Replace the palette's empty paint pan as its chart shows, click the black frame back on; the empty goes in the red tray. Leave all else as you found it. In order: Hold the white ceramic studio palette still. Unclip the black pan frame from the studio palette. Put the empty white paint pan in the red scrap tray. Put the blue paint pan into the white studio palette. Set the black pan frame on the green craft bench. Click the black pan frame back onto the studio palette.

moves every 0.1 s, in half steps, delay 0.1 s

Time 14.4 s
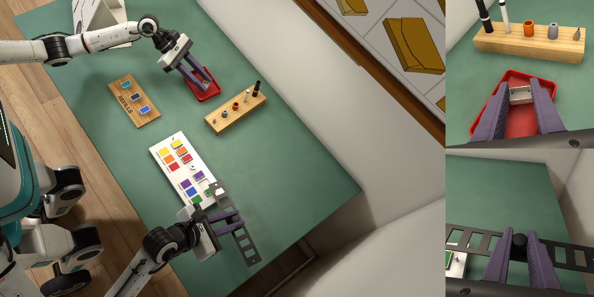C564 R533745316573557538547500412021e437733238 L509763435572559463454500411031e390737442

L500512500
L500504500
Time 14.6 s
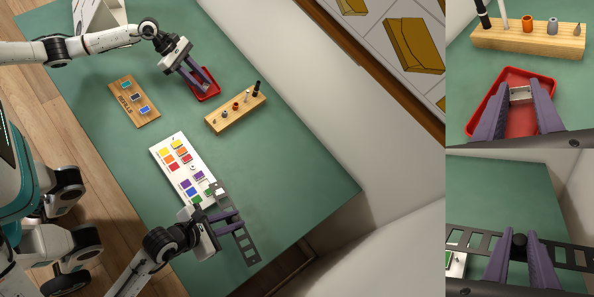C564 R533745316573557538547500412021e437733238 L509765435572559463454500411033e389738441

hold
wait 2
L496474499500502500500
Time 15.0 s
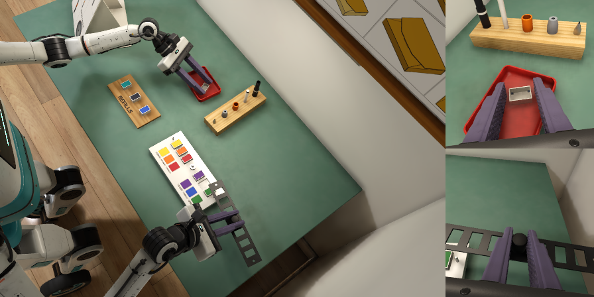C564 R533745316573557538547500412021e437733238 L509765435572559463454500411041e389738441

L487450491500504500500
L462442470500510500500
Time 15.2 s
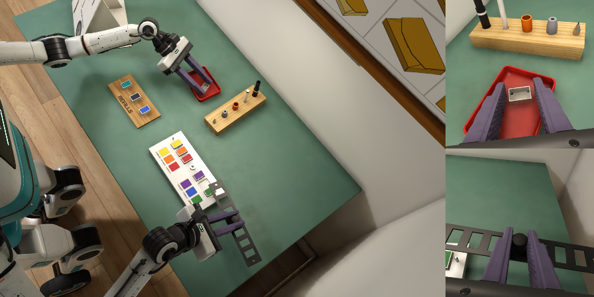C564 R533745316573557538547500412021e437733238 L509763435571559462453500412041e389737442

L432450453500516500505e461518516
L414466443498522500500e450526515
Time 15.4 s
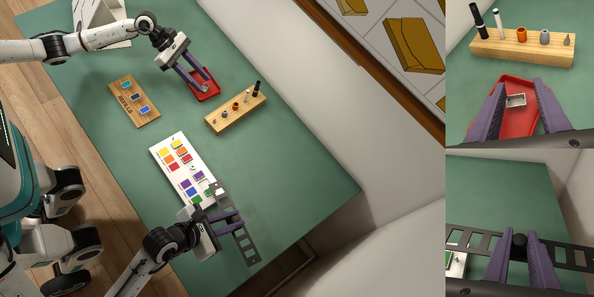C564 R533745316573557539547500412021e437733238 L503756430570559459449501414041e385739445

L405478442498526499500e446526516
L401488444498530499500e444524514
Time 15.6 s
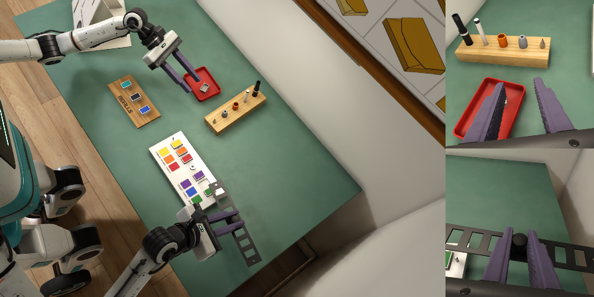C564 R533745316573557539547500412021e437733238 L496753426567559455444500417046e382740446

L398496445498532500500
L394504448498532500500
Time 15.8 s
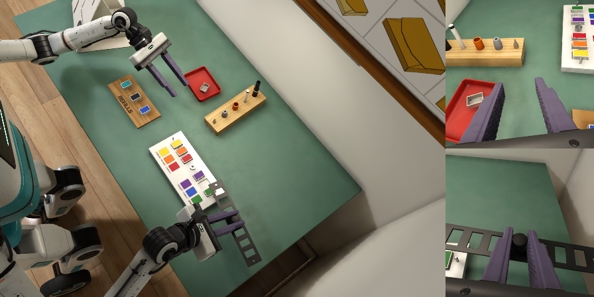C564 R533745316573557539547500412021e437733238 L485751420563558448436501423046e375743447

L398510456498532500500
L422520468498526500500
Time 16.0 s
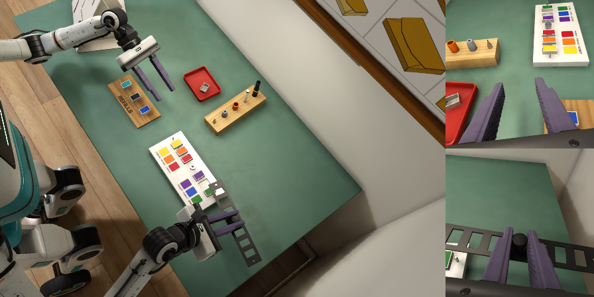C564 R533745316573557539547500412021e437733238 L471752413555558440426501433046e365746450

L450526480500518500500
L475518490500510500500
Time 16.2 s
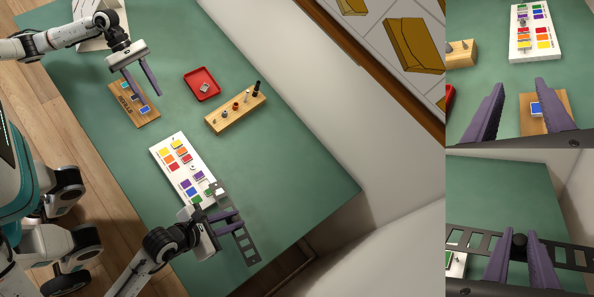C564 R533745316573557539547500412021e437733238 L465753411551558436422500438046e363746450

hold
hold
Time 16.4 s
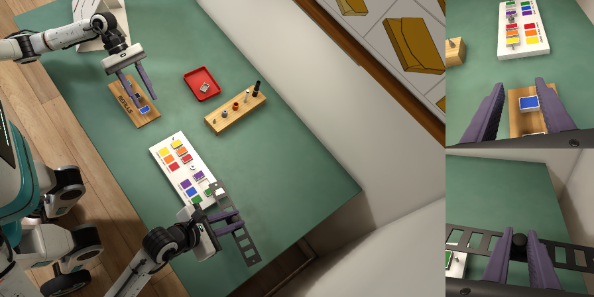C564 R533745316573557538547500412021e437733238 L462755410548558435419501441046e361747450

hold
L494514493498500500500e496512491
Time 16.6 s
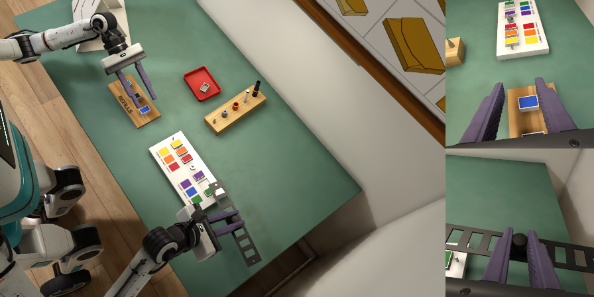C564 R533745316573557538547500412021e437733238 L462756410548558434419501441046e361747450

L491528488499498502500e486518485
L493532489
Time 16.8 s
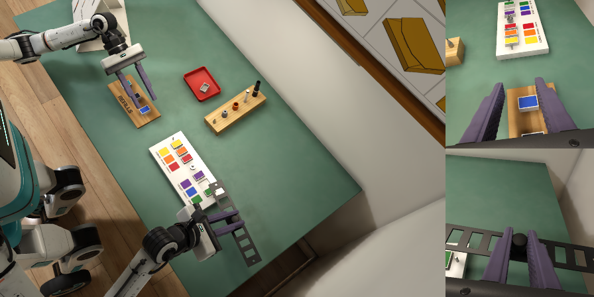C564 R533745316573557538547500412021e437733238 L461757409548558434419500441046e360748449

L497528495500498500500
L500524498
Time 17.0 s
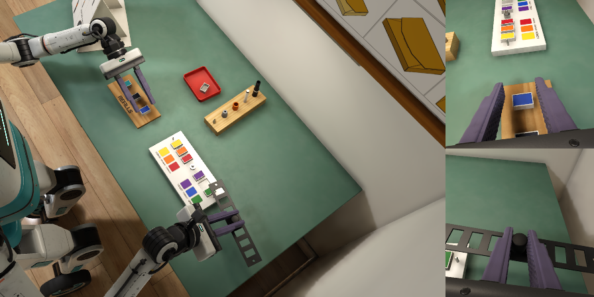C564 R533745316573557538547500412021e437733238 L460760408548558434420499441046e359750448

L500518500
hold
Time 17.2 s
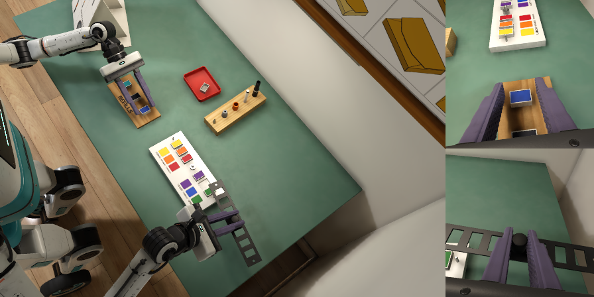C564 R533745316573557538547500412021e437733238 L460763408548558434420499440046e357750447

L500502500
L500500500500500500480
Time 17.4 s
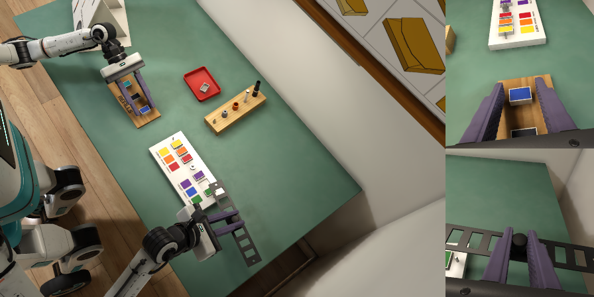C564 R533745316573557538547500412021e437733238 L460764408548558434420499440046e357751447

hold
hold
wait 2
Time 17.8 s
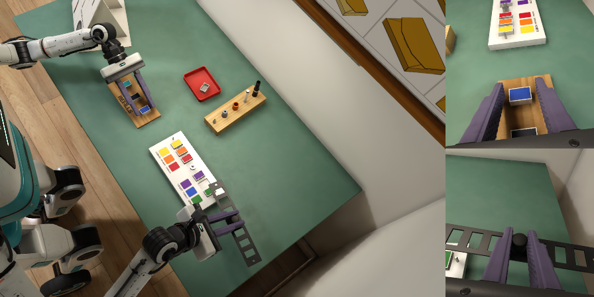C564 R533745316573557538547500412021e437733238 L460764408548558434420499440046e357751447

hold
hold
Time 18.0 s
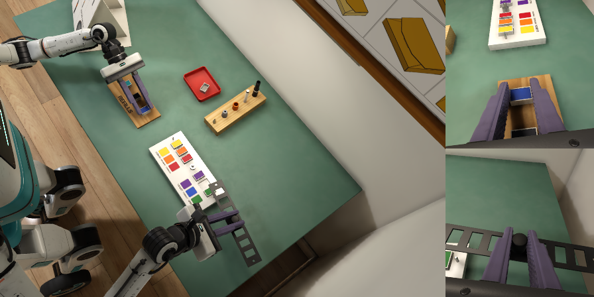C564 R533745316573557538547500412021e437733238 L460764408548558434420499440031e357751447

L500500500500500500494
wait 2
L505480495
L513460484
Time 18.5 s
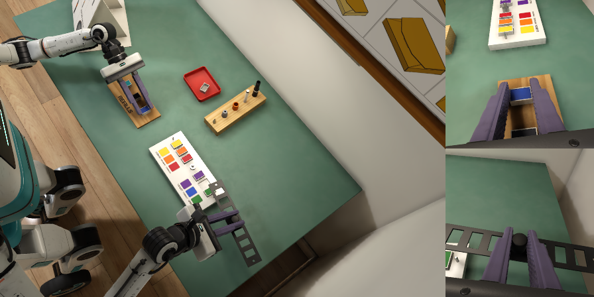C564 R533745316573557538547500412021e437733238 L460764408548558434420499440031e357751447

L530454462502502500500
L549460440504502499500
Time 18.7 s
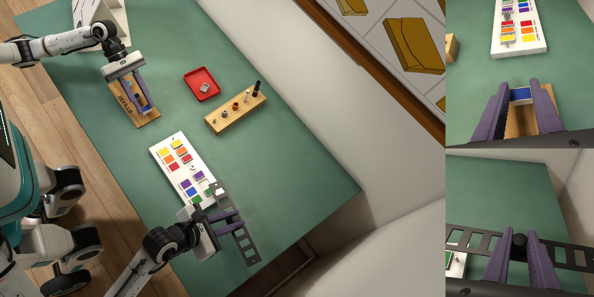C564 R533745316573557538547500412021e437733238 L462759405548558435420499440031e359750448

L559468430504502499500
L562476427504502499500e576492466
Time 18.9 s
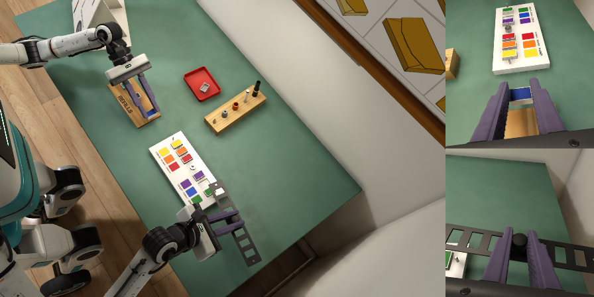C564 R533745316573557538547500412021e437733238 L468754398548559435419501441031e367748446

L563482424504502499500e574492459
L563486424504500499500e572486457
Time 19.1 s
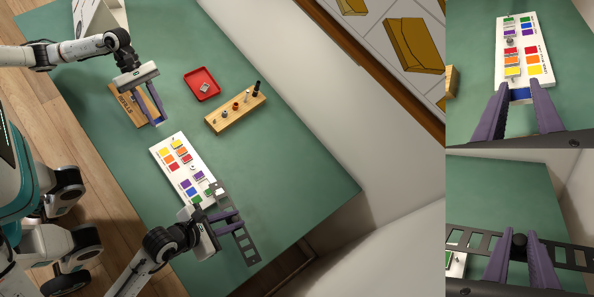C564 R533745316573557538547500412021e437733238 L475752389547560435418501442031e375747443

L563488424504500499500e567482456
L561490425506500499500e567480454
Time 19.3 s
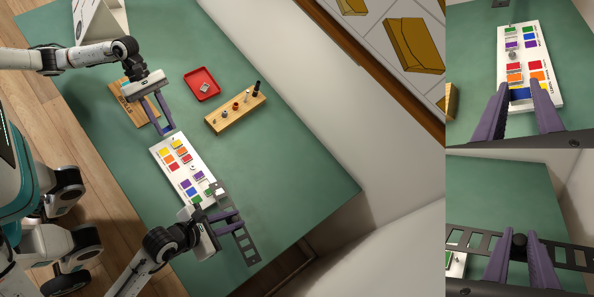C564 R533745316573557538547500412021e437733238 L482751381547561436418502443031e383746438

L563494424506500499500e564476451
L563498424506500499500e561472446
